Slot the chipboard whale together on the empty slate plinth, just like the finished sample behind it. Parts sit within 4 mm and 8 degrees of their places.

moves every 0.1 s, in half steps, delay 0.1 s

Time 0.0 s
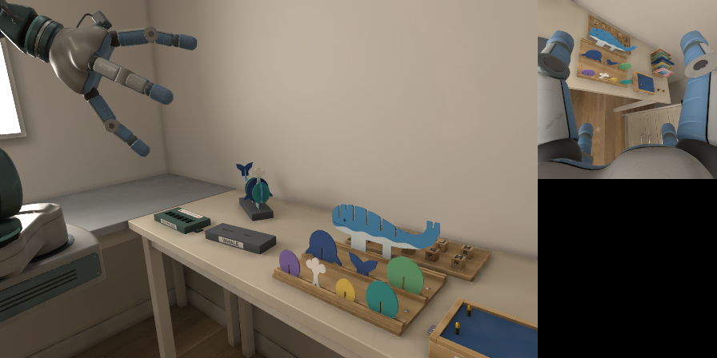C513 R458498395584550523527500404160t500407658i593500658m500593658r407500658e344489399

hold
B498500506
B495500520
B490500539
R500500500 B486499553
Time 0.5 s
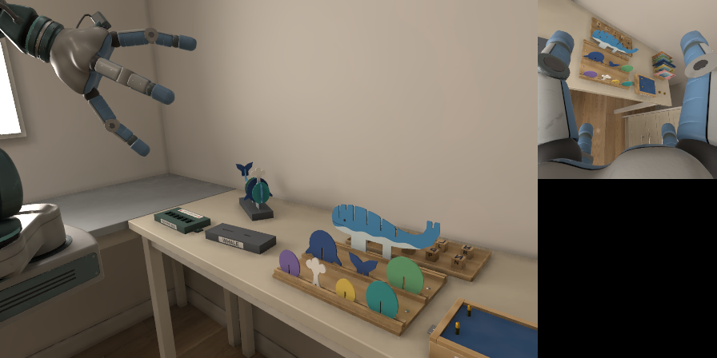C513 R457498397583550526530500405160t500407658i593500658m500593658r407500658e344489397

B484499560
B485499557
B487499548
B491500534
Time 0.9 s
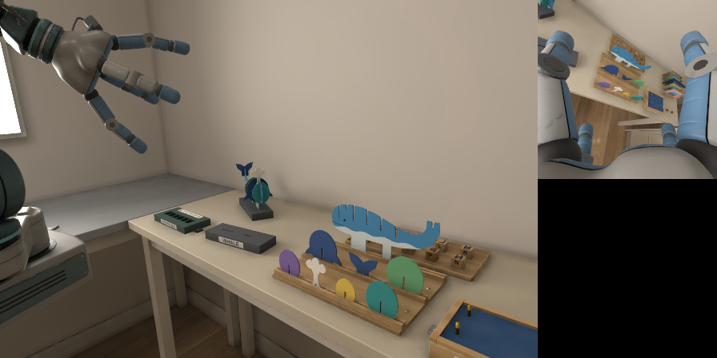C513 R452498407577550541547500412160t500407658i593500658m500593658r407500658e341489387

B495500515
hold
R500500500
hold
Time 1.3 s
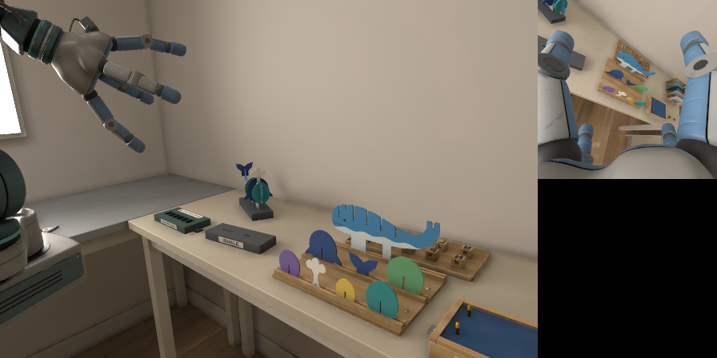C513 R451498409575550544551500414160t500407658i593500658m500593658r407500658e340489383

hold
hold
R517508506497502501500t500503500i497500500m500497500r503500500
R536518512495506503500t500512500i488500500m500488500r512500500
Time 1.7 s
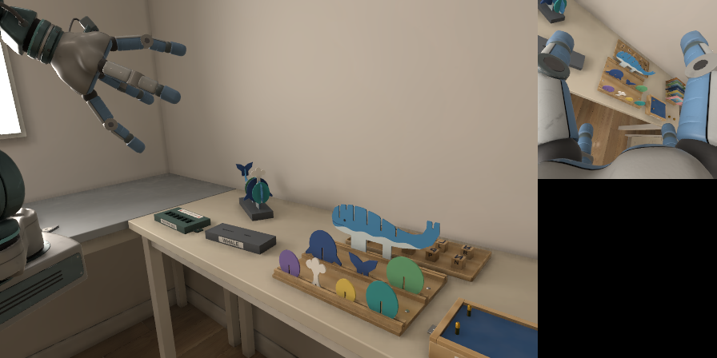C513 R451498408575550544550500414160t500407658i593500658m500593658r407500658e340489383

R560530522492510504500t500512500
R573536527490514505500t500511499i489500499m500489499r511500499
R577538530488516504500t500511499i490500499m500490499r510500499
R575536529488516504500t500512500i489500500m500489500r511500500e551496593
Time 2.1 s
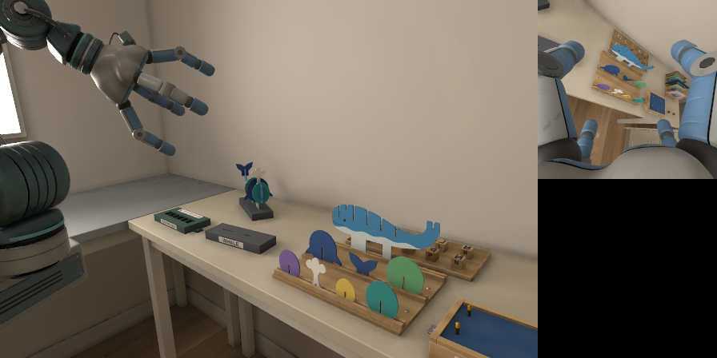C513 R467506414577556532542495409135t500424657i578500657m500578657r422500657e352491396

R561530525490514505500t500513500i488500500m500488500r512500500e552484610
R541520516492510504500t500513500i488500500m500488500r512500500e549484618
R527514509493508502500t500512500i488500500m500488500r512500500e552488621
R523512508496506501500t500512500i488500500m500488500r512500500e571486629
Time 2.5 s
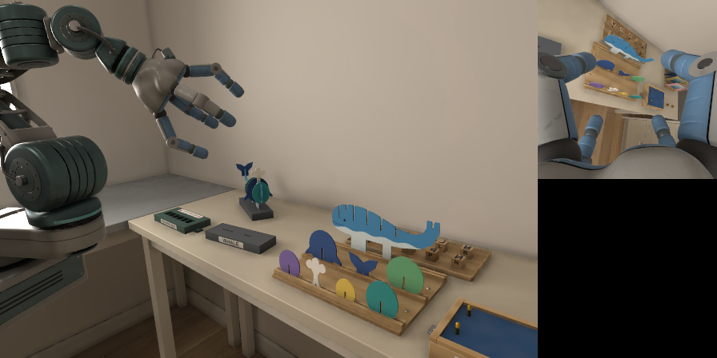C513 R476511417577559523535491407108t500439657i565500657m500565657r435500657e360488414

R523510508497504501500t500512500i488500500m500488500r512500500e586482628
R525510506497504501500t500512500i488500500m500488500r512500500e580476603
R522510505497506501500t500512500i488500500m500488500r512500500e557472576
R521508507497506501500t500512500i488500500m500488500r512500500e521466543
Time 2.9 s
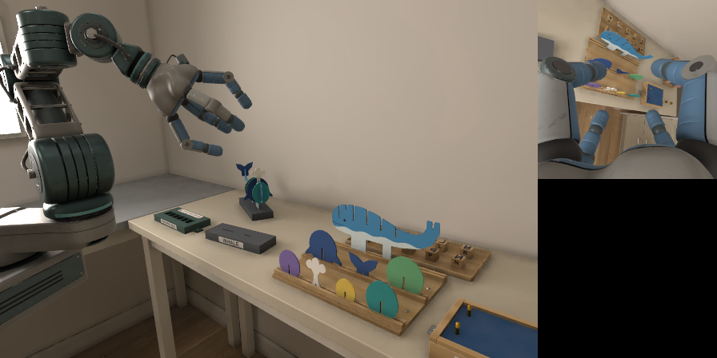C513 R481514419577561518532488406078t500454657i551500658m500551658r449500658e376485439

R523510508497506501500t500512500i488500500m500488500r512500500e492460512
R535516510495510503500t500512500i488500500m500488500r512500500e468444481
R549524516490514505500t500512500i488500500m500488500r512500500
R558532522485516506500t500507500i487500500m500488500r513500500
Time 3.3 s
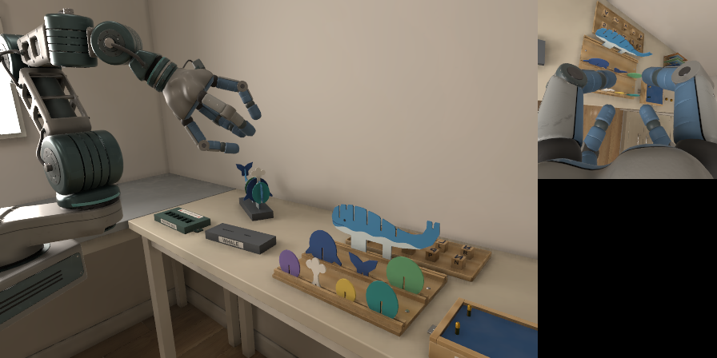C513 R488516421577563513527486405048t500469658i537500658m500537658r463500658e376475443

R570538523483520507500t500505500i488500500m500488500r512500500
R585542529481526506500t500505498i493500497m500493497r507500497
R595546536478528508500t500501500i499500500m500498500r501500500
R596546541478526508500t500505498i491500497m500491497r509500497
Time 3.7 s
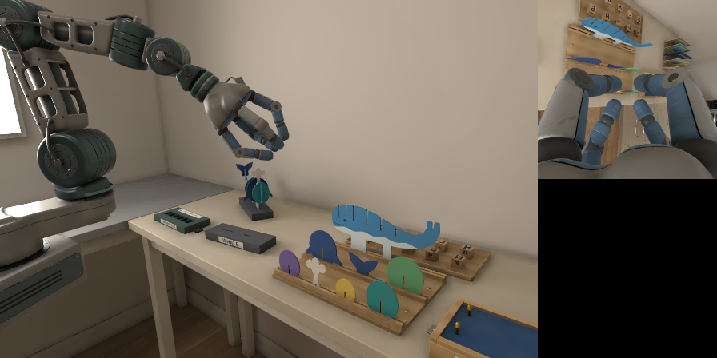C513 R504525426573568493514476404028t500477657i524500656m500525656r476500656e384462434

R595548538479526506500t500514493i477500489m500477489r523500489
R595552536479526506500t500499501i501500501m500501501r499500501
R594556535481524506500t500500501i499500500m500499500r501500500
R590562532484522505500t500492504i510500505m500510505r490500505
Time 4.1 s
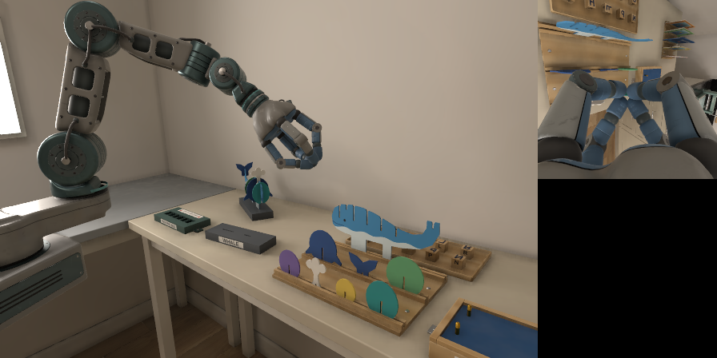C513 R524537433565570470498462408014t500482655i515500654m500515654r485500654e413463441

R587564529484522505500t500496502i506500503r494500503
R583568528484520503500
R574566525486516504500
R561558518489514503500
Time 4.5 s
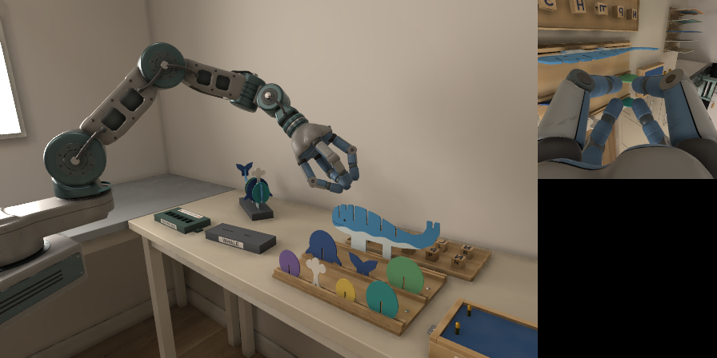C513 R542551439555569453487451414025t500478658i522500657m500522657r478500657e441482454

R546548513494508500500
R532538511
R517518506
R508506503
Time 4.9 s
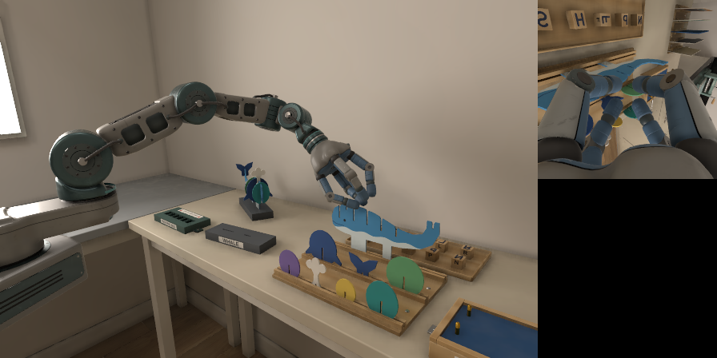C513 R551560441552567447483448417026t500477658i522500657m500522657r478500657e455502460

hold
R500498500500500500500
R500498500
hold
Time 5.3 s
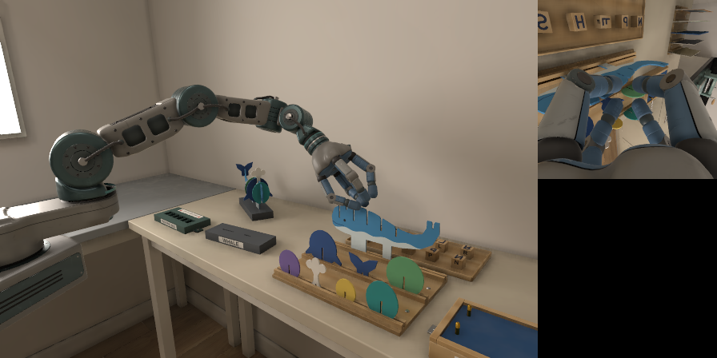C513 R551560442552567447483447417026t500477658i522500657m500522657r478500657e455504460

hold
R508518490
R515538482
R518548477
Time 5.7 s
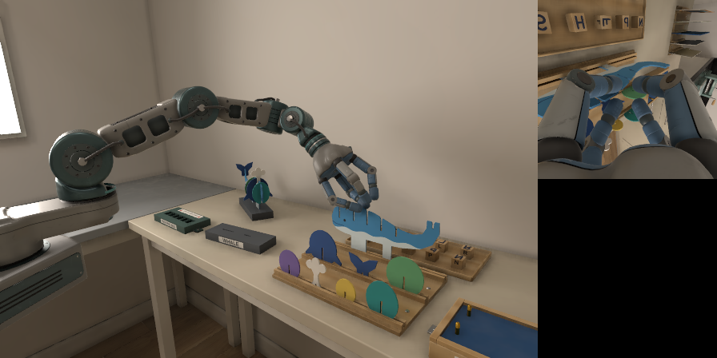C513 R552563440552567447483447417026t500477658i522500657m500522657r478500657e456505459

R519544481
R513530487
R508514494
R503504499
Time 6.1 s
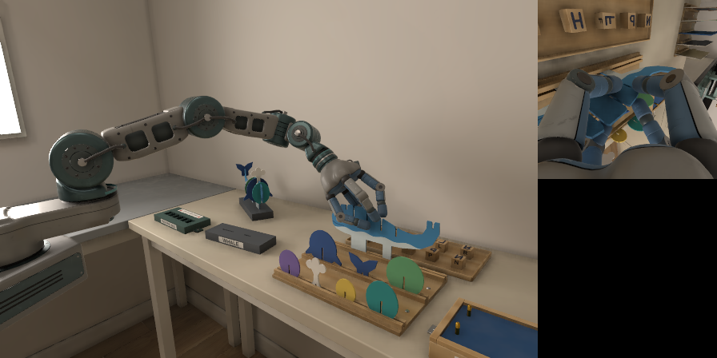C513 R556571437552567447483447417026t500477658i522500657m500522657r478500657e459510457

hold
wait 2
Rt500505500i495500500m500496500r505500500
hold
Rt500506500i495500500m500496500r505500500
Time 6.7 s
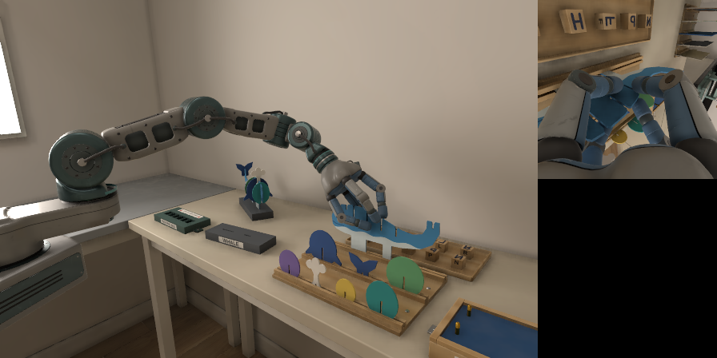C513 R556571437552567447483448417022t500480658i520500657m500521657r480500657e460511457

Rt500506500i495500500m500496500r505500500
Rt500505500i495500500m500496500r505500500
Rt500506500i495500500m500496500r505500500
Rt500502500i495500500m500496500r501500500
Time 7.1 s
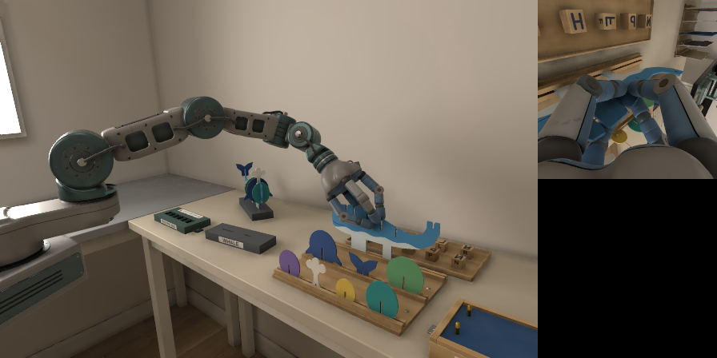C513 R556571437552567447483448417011t500486658i514500657m500516657r485500658e460511457

Rt500500499i495500500m500498500
Rt500507496i492500495m500492496r510500495
Rt500518489i477500484m500477485r526500484
Rt500526483i465500472m500465473r538500472
Rt500527482i463500470m500464471r539500469
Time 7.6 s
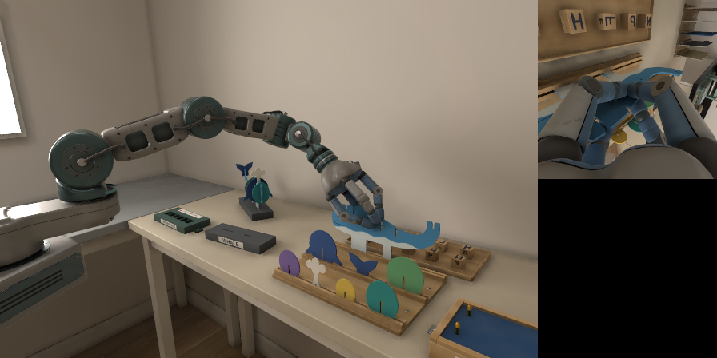C513 R556571437552567447483448417005t500489657i511500657m500513656r487500657e460511457

R500496500m500465472
R500488500m500465473r537500470
R500476500
R500466500
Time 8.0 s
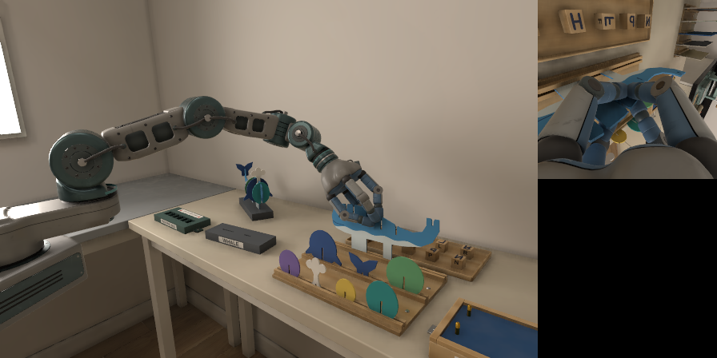C513 R556570437552567447483448417003t500490656i510500656m500512656r489500657e459510457

R491464503501500498500
R474470508501500496500
R450476517504498495500
R427484524508498494500
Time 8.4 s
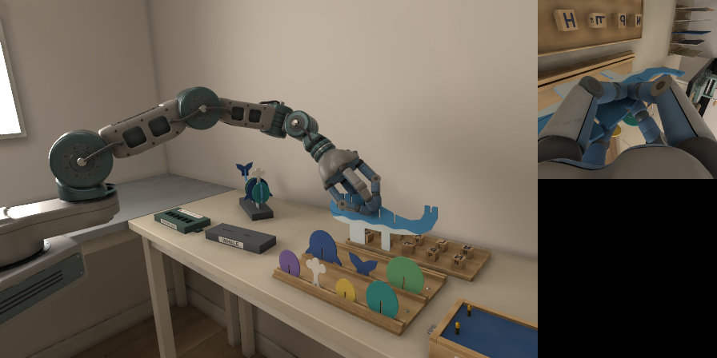C513 R554564437553567448483448416003t500490656i510500656m500512656r489500657e456503457

R409490527511498491500
R398496529512496489500
R392500532514496490500
R392502532514496490500
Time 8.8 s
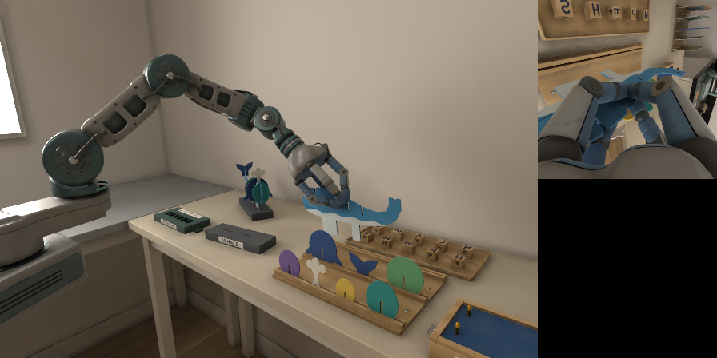C513 R536561443560566454481456412003t500490656i510500656m500512656r489500657e439485460

R393502530515494488500
R395504530515494488500
R394504532516496489500
R394502532515496488500
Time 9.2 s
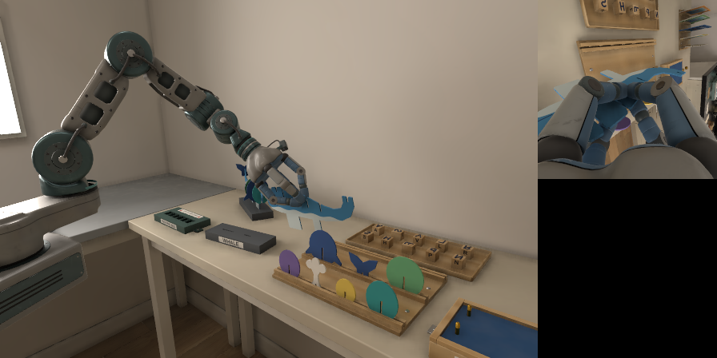C513 R510561452569564466482470406003t500490656i510500656m500512656r489500657e414471460

R395502530514496490500
R395502530514496490500
R399504532512496489500
R401504530509496491500
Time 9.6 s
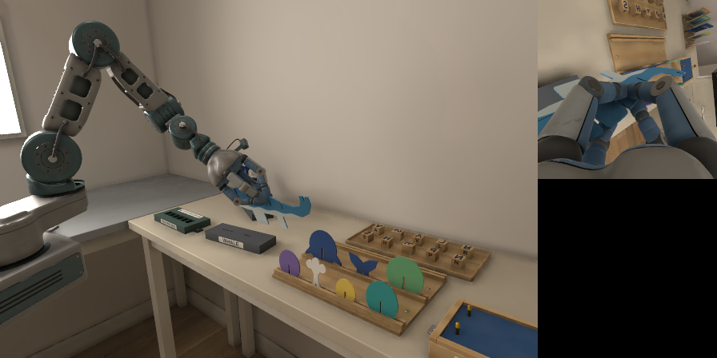C513 R490561458575561475483481403003t500490656i510500656m500512656r489500657e400467460

R413506528509498492500e430500513
R429510523506498494500e439506513
R448514516503498497500e458510511
R470516509e479510512
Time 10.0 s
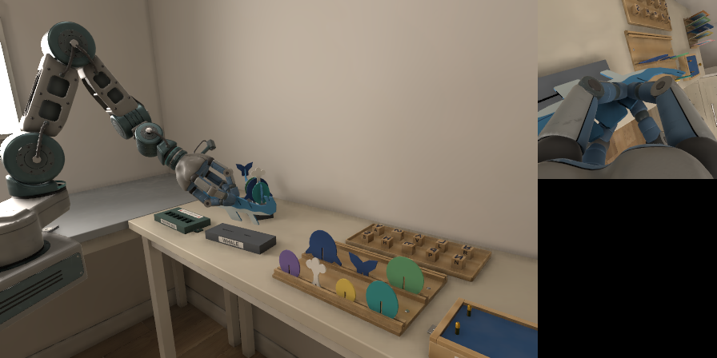C513 R471563464579558482485489402003t500490656i510500656m500512656r489500657e385467463

R486514504t500525483i464499470r537499469
hold
Ri464499470m499466473r537499469
Ri464499470r537499470
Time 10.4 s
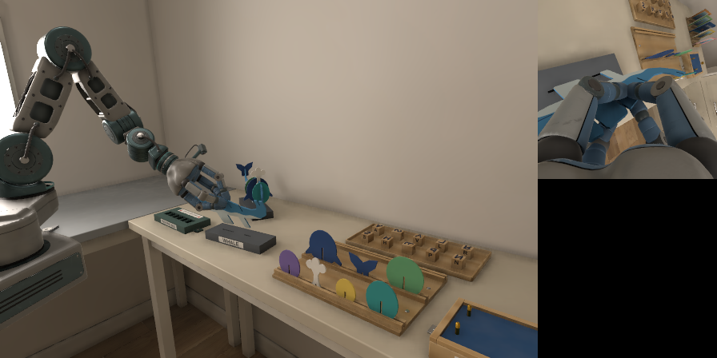C513 R466565465580558482485490402003t500490656i510500656m500512656r489500656e382469465

R500500500i464499470r537499470
R500506500501500503500i464499470r537499470
R497516501503498503500i464499470r537499470
R498522499503498503500i464499470r537499470
R500520500i464499470r537499470e505512504
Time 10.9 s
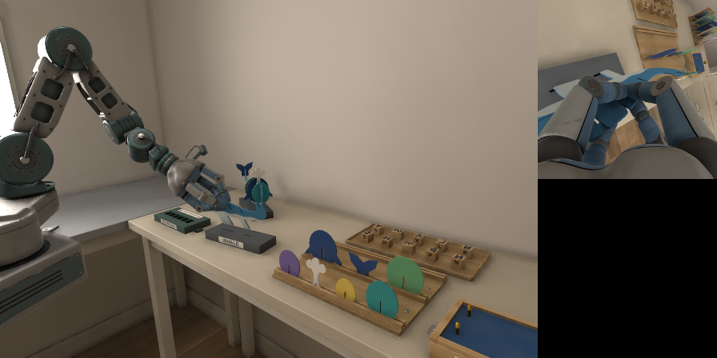C513 R466567466579559483486491401003t500490656i510500656m500512656r489500656e383469465

R502518501i464499470r537499470e503516505
R500514500i464499470r537499470e504510506
R500508500i464498470r537498470
R500508500i464498470m499466474r537498470
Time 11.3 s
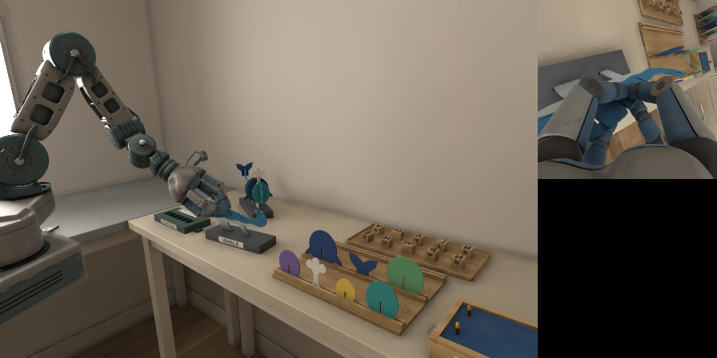C513 R466571466579560484486491401003t500490656i510500656m500512656r489500656e385471466

R498506499i464498469r537498469
R498504499497498501500i464498469m499466473r537498469
R501500503492498506500i464498470r537498470
R506496508485500514500i464498470r537498470
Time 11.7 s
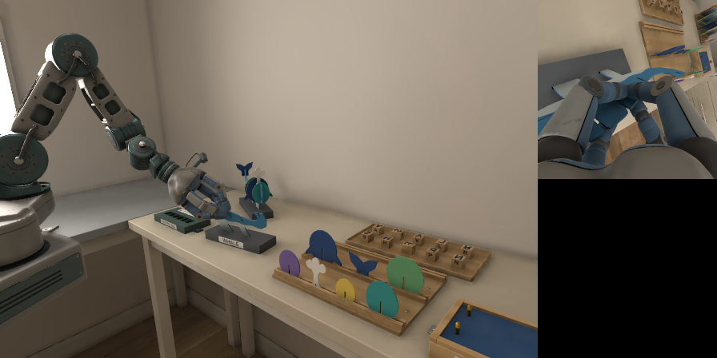C513 R466572465579559484487490401003t500490656i510500656m500512656r489500656e385472467

R512494515479502518500i464498470r537498470
R515492520475500519500i464498470r537498470
R516494522472500520500i464498470r537498470
R518496523472500520500i464498470r537498470
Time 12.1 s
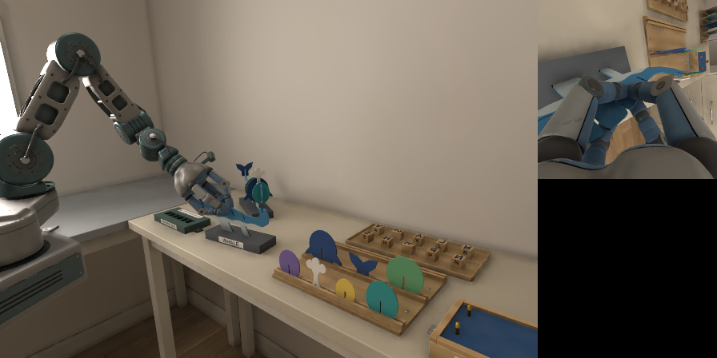C513 R468570468572565475488475404003t500490656i510500656m500512656r489500656e386472468

R517498525475500519500i464498470r537498470
R516502522479500518500i464498470r537498470
R515504518482500515500t500525484i464498470m499466474r537498470
R514506515484500511500i464498470m499466474r537498470
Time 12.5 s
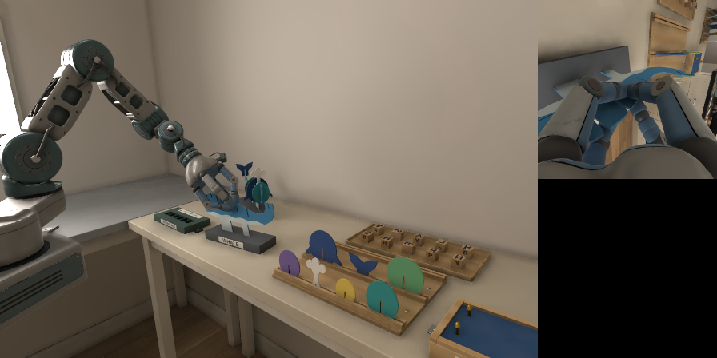C513 R471569473562569463493457410003t500490656i510500656m500512656r489500656e391475474

R511506512487500508500i464498470m499466474r537498470
R506508508i464498469m499466473r538498469
R501508503i464498469m499466473r538498469
R500506500i464498469m499466473r538498469
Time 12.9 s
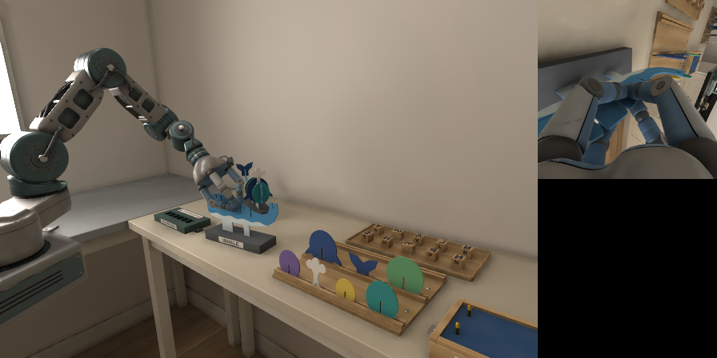C513 R473571475558569456496449414003t500490656i510500656m500512656r489500656e396479479

R500504500i464498469m499466473r538498469
Ri464498469m499466473r538498469
Ri464498469m499466473r538498469
Ri464498470m499466474r538498469
Ri464498470m499466474r538498469
Rt500513493i480499487m499481489r521499487
Rt500501500i500500499m500500499r500500499
Rt500498500i502500500m500502500r498500500
Rt500496500i503500500m500504500r496500500
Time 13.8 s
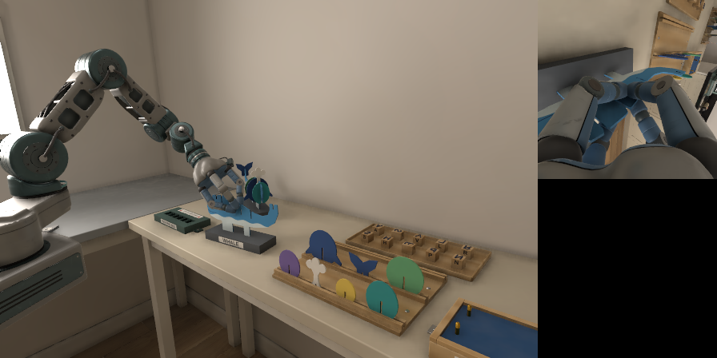C513 R473572475558569456496449414006t500489657i512500657m500513656r487500657e396479479

Rt500490500i509500500m500509500r492500500
Rt500489500i510500500m500511501r490500500
Rt500492500m500507501r493500500
Rt500498500i504500501m500501501r497500500
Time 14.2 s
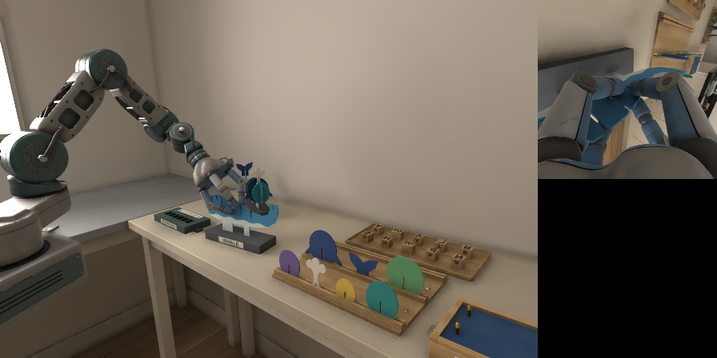C513 R473572475558569456496449414022t500480657i519500657m500521656r480500657e396479479

R500494500i501500501
R499482502
R497464501
R495446503
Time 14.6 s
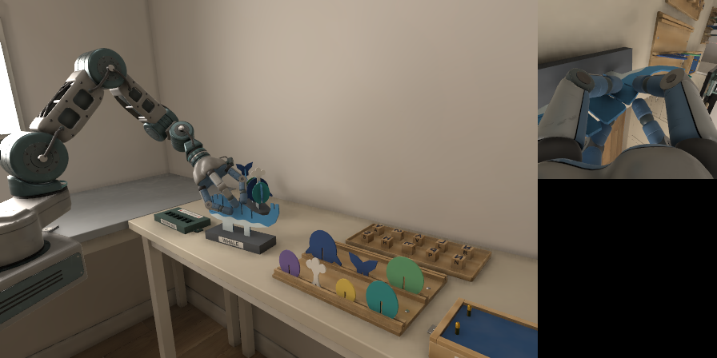C513 R473570475558569456496449414026t500478657i523500657m500522657r477500657e395478479

R499444496
R507456479
R520476454500502500500
R532490429
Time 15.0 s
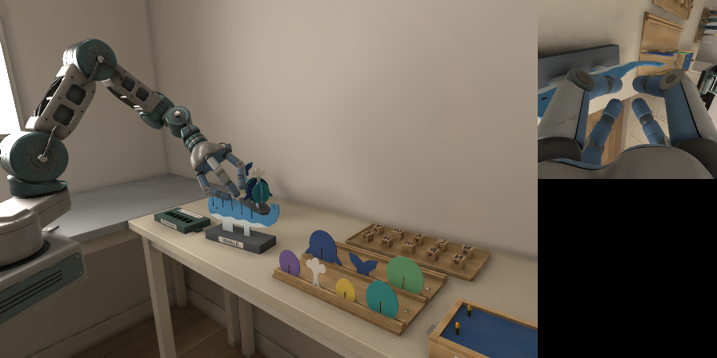C513 R473560474558569457496449414026t500478657i523500658m500522657r477500657e392473474

R542502411500504500500
R546508401
R548512400499504502500
R550512401500504500500
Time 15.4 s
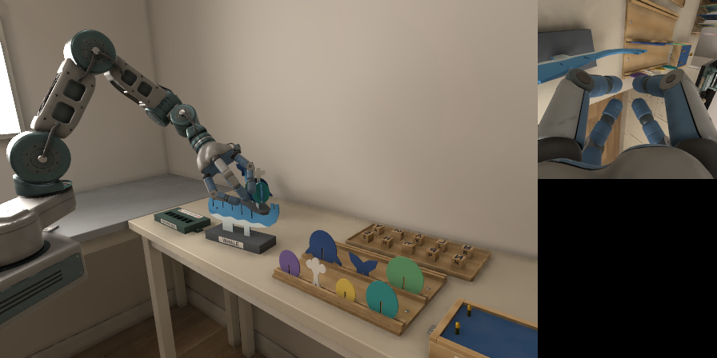C513 R482559456557569455494449414026t500478657i523500658m500522657r477500657e397470466

R551514403500506500500
R553516404
R559516406500504500500
R563514407500506500500
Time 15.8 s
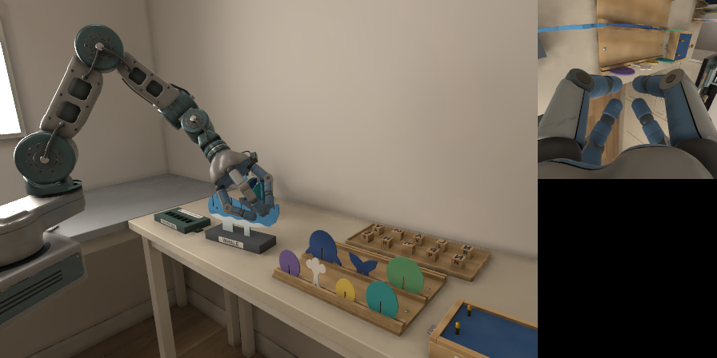C513 R493562435555569453491449414026t500478657i523500658m500522657r477500657e408470457

R565514412
R570516416502504501500
R574516417502504501500
R578516423500504500500
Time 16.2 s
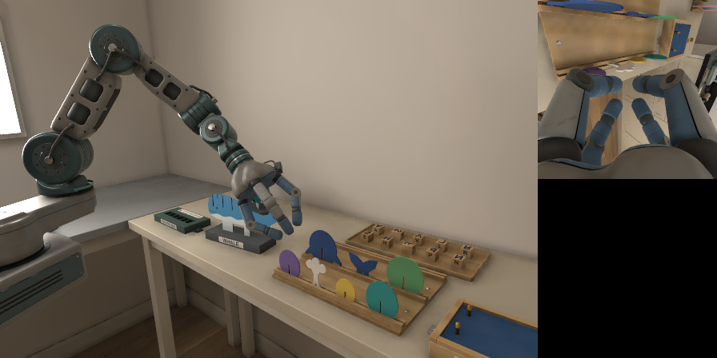C513 R507566415553570451488449415026t500478657i523500658m500522657r477500657e422473449

R581516428501504498500
R582520432501504498500
R576524437
R565528446500502500500
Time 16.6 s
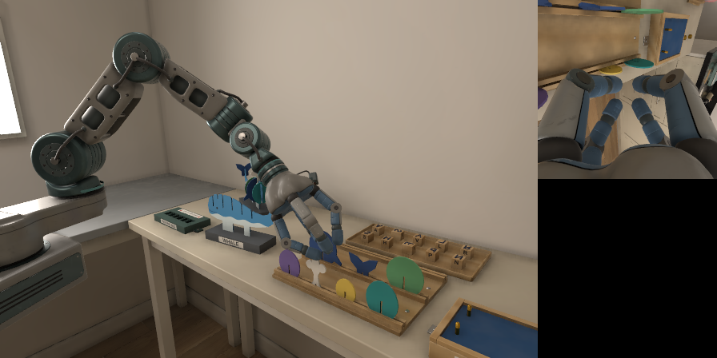C513 R525570399551570449485449415026t500478657i523500658m500522657r477500657e438480440

R547530461
R528530478
R513524492
R504510499
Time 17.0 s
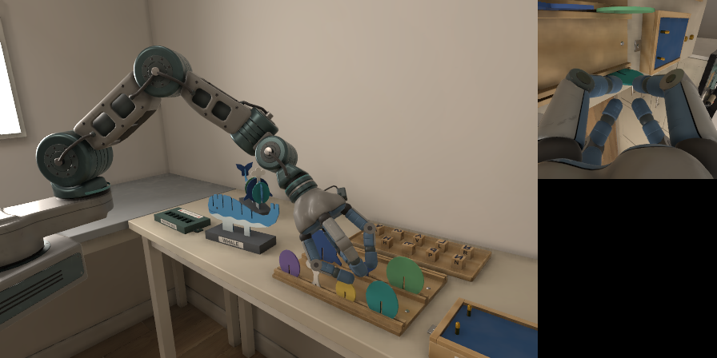C513 R535576389550570449484449415026t500478657i523500658m500522657r477500657e449487433

hold
R500500500
hold
R503506499
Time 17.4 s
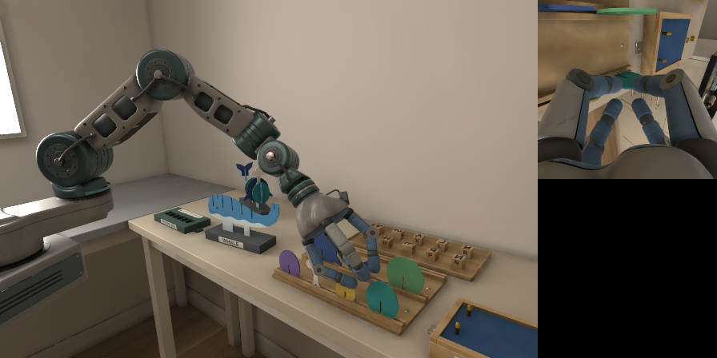C513 R536578389550570449484449415026t500478657i523500658m500522657r477500657e450488433

R506516494
R510524489
R512526489
R509522492
